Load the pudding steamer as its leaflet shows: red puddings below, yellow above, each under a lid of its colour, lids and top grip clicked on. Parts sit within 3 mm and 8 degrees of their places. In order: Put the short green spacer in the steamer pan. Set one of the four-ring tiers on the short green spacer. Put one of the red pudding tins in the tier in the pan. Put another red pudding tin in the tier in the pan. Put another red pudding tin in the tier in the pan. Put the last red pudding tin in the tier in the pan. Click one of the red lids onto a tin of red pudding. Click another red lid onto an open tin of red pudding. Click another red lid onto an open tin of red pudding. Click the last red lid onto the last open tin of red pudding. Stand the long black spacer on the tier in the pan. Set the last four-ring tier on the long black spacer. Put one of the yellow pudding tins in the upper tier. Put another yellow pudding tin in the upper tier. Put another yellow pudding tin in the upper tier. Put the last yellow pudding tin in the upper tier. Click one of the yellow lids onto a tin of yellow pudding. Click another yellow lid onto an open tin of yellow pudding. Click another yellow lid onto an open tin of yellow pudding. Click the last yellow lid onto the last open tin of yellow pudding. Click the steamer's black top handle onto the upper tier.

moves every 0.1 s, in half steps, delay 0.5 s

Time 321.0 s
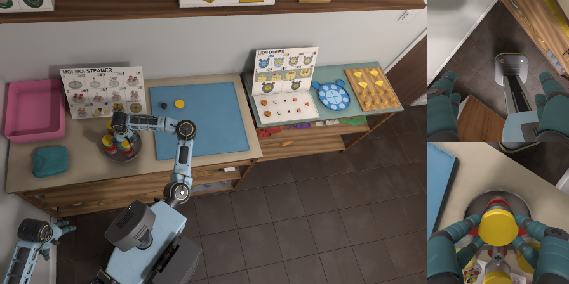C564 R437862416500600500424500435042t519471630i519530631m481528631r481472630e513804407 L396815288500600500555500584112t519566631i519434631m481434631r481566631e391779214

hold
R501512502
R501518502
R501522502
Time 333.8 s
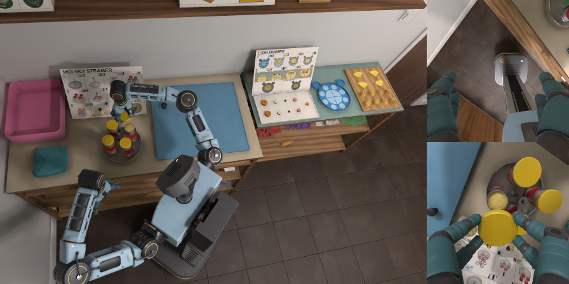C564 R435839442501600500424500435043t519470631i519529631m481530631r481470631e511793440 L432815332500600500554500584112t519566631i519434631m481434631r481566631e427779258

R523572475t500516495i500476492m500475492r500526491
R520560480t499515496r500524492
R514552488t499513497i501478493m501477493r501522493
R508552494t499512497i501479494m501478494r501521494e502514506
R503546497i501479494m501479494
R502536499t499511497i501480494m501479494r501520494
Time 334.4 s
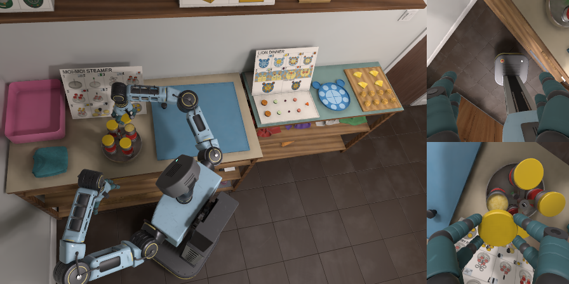C564 R437845440501600500424501435041t519472630i519529631m481529631r481471631e514795443 L432815332500600500554500584112t519566631i519434631m481434631r481566631e427779258

R502520499i501480494m501479494
hold
R503500500501500502500
Rt500513497i501478494m501477493r501522494
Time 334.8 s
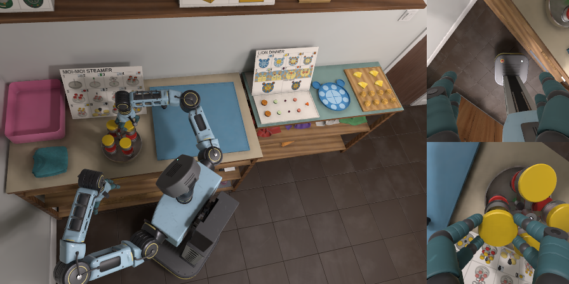C564 R439854438501600500424501435040t519472630i519529631m481529631r481472630e515798444 L432815332500600500554500584112t519566631i519434631m481434631r481566631e427779258

hold
hold
hold
R502500499
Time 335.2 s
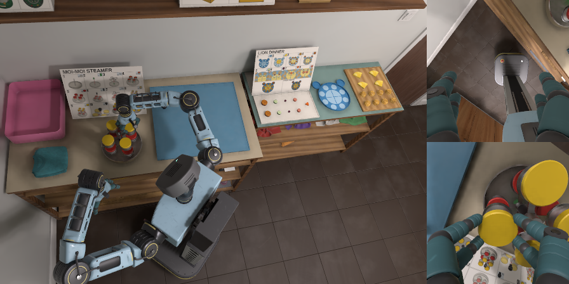C564 R439858438501600500424500435041t519472630i519529631m481529631r481471630e515799444 L432815332500600500554500584112t519566631i519434631m481434631r481566631e427779258

R503502500
R503506500
R503508500
R502512499i501479494m501478493r501522494
R502514499
R502516499
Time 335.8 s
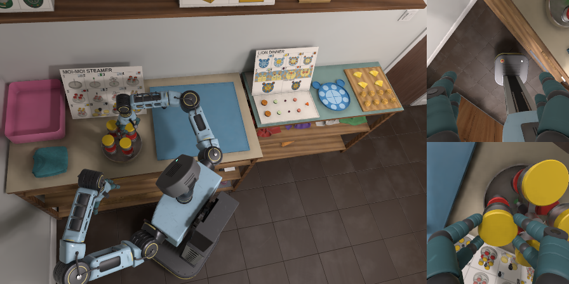C564 R439858438500600500424500435041t519472630i519529631m481529631r481471631e515799445 L432815332500600500554500584112t519566631i519434631m481434631r481566631e427779258

R502516499
R502516499
hold
Rt499513497i501479494m501478494r501522493
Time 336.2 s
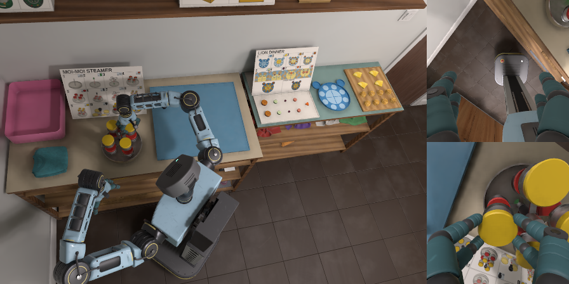C564 R439860439500600501424500435041t519472630i519529631m481529631r481471631e515800445 L432815332500600500554500584112t519566631i519434631m481434631r481566631e427779258

Ri501479494m501478494r501523493
Ri501479494m501478494r501523493
Ri501479494m501478494r501523493
R502508499i501479494m501478494r501523493
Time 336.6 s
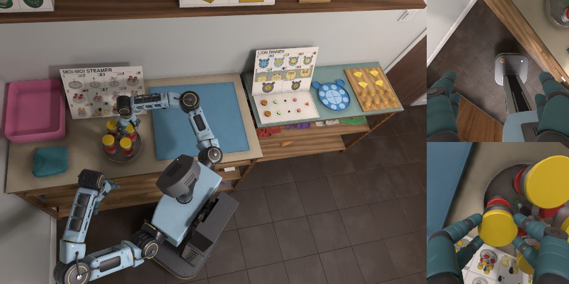C564 R439862439500600500424500435040t519472630i519528631m481528630r481471631e515801445 L432815332500600500554500584112t519566631i519434631m481434631r481566631e427779258

R502512499i501479494m501478494r501523493
R502518499i502479494m501478494r502523493
R500522500i502479494m502478494r502523493
R500526500499500498500i502479494m502478494r502523493
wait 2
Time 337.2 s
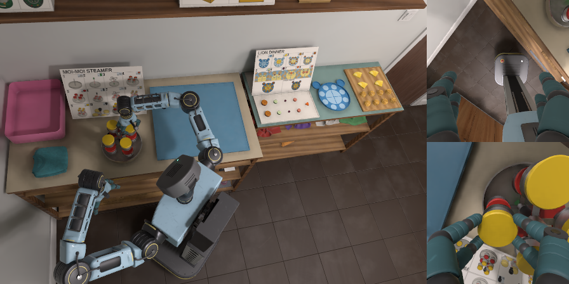C564 R439862438500600500424500435040t519472630i519528631m481528630r481471631e515801445 L432815332500600500554500584112t519566631i519434631m481434631r481566631e427779258

R501514502t499515496i500478493m500478493r500525492
R500506500i500477493m500477493r500526492
R500500500t499516496
R500496500
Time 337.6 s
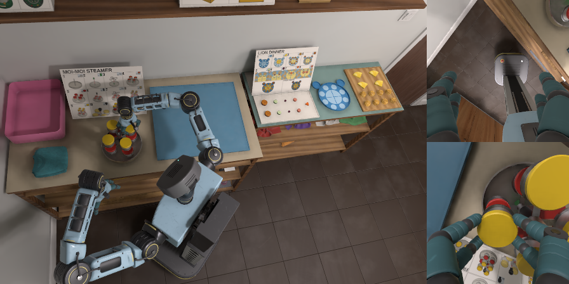C564 R439863438499600500424499435040t519471630i519527630m481528630r481470631e515802445 L432815331500600500554500584112t519566631i519434631m481434631r481566631e427779258

R502494499m500476493
R502494499
hold
hold
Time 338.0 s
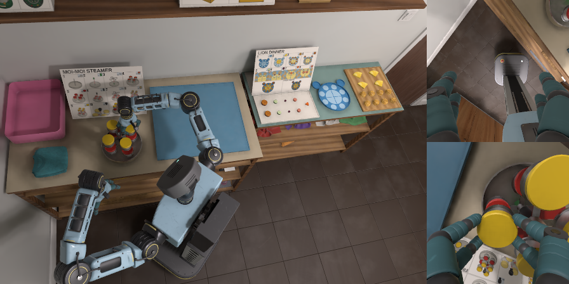C564 R439863438499600500424499435040t519471630i519527630m481527630r481470631e515802445 L432815331500600500554500584112t519566631i519434631m481434631r481566631e427779258

hold
Rt499515497i500477493m500477493r500524493
hold
Rt500511498i500483496m500483496r500518496
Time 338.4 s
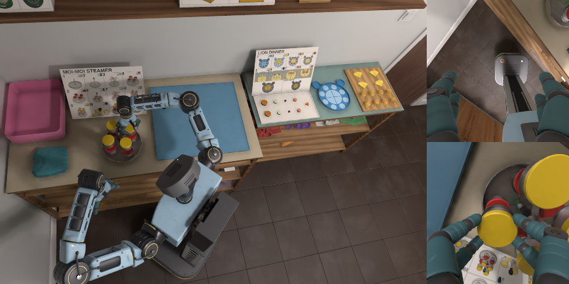C564 R439862439500600500424500435040t519471630i519528630m481528630r481471631e515801445 L432815332500600500554500584112t519566631i519434631m481434631r481566631e427779258

Rt500504499i500494499m500494499r500506499
Rt500499500i500501500m500501500r500499500
Rt500497500i500503500m500503500r500497500
Rt500495500i500504500m500505500r500495500
Rt499493500i500508500m500507500r500493500
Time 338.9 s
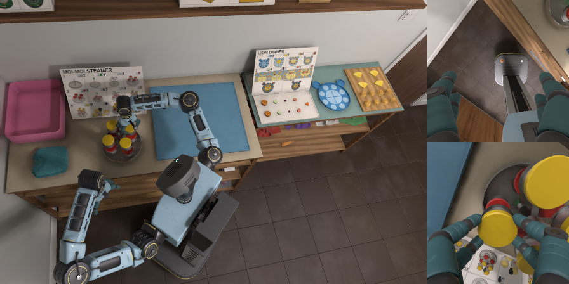C564 R439862438500600500424500435041t519471630i519528630m481528630r481471631e515801445 L432815332500600500554500584112t519566631i519434631m481434631r481566631e427779258

Ri500508500m500508500
Ri500505500m500504500r500497500
R503494500
R508468506500502500500t500500501
R515444518500508500500e516476500
